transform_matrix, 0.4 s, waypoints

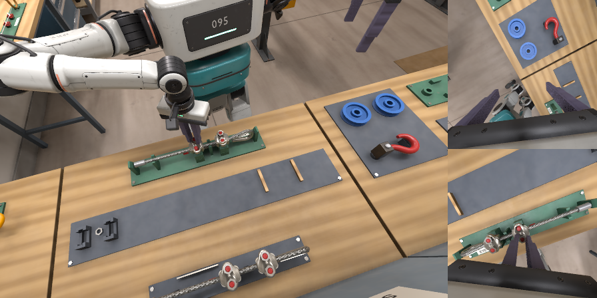R 315 -184 90, 0 0 -100, -62 -79 0, 19. L 327 327 300, 0 0 -100, 88 -47 0, 128. Base. Camera 683 -216 646, -46 16 -87, 42 91 -5
right matrix: 0.785 -0.619 -0.003 0.315 -0.619 -0.785 0.003 -0.184 -0.004 -0.001 -1.000 0.090; gripper: 0.019
left matrix: 0.473 0.881 -0.002 0.327 0.881 -0.473 -0.003 0.327 -0.004 -0.001 -1.000 0.300; gripper: 0.128
base: 0.000 0.000 0.000

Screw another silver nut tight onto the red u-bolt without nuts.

right matrix: 0.798 -0.603 -0.001 0.315 -0.603 -0.798 0.005 -0.183 -0.004 -0.003 -1.000 0.091; gripper: 0.029
left matrix: 0.473 0.881 -0.002 0.327 0.881 -0.473 -0.004 0.327 -0.004 0.000 -1.000 0.300
